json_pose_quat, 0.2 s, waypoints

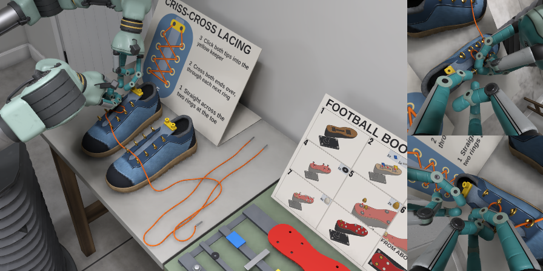R 499 141 114, 61 39 -69, -57 -39 -72, 8, tips 0 24 111, 5 -1 144, -6 -2 144. L 521 165 135, -31 -38 -87, -77 -43 47, 22, tips 0 -28 103, 13 -6 147, -12 -7 147. Base. Camera 461 -954 1000, 18 69 -70, 97 -26 0
{"right": {"position": [0.499, 0.141, 0.114], "rotation": [0.341, -0.811, 0.434, -0.193], "gripper": 0.008, "thumb": [0.000, 0.024, 0.111], "index": [0.005, -0.001, 0.144], "middle": [-0.006, -0.002, 0.144]}, "left": {"position": [0.521, 0.165, 0.135], "rotation": [0.251, 0.846, -0.468, -0.045], "gripper": 0.022, "thumb": [0.000, -0.028, 0.103], "index": [0.013, -0.006, 0.147], "middle": [-0.012, -0.007, 0.147]}, "base": [0.000, 0.000, 0.000]}

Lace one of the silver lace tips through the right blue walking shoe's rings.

{"right": {"rotation": [0.342, -0.811, 0.434, -0.193], "gripper": 0.016, "index": [-0.010, -0.006, 0.134], "middle": [0.009, -0.006, 0.134]}, "left": {"position": [0.525, 0.168, 0.141], "rotation": [0.251, 0.846, -0.469, -0.044]}}
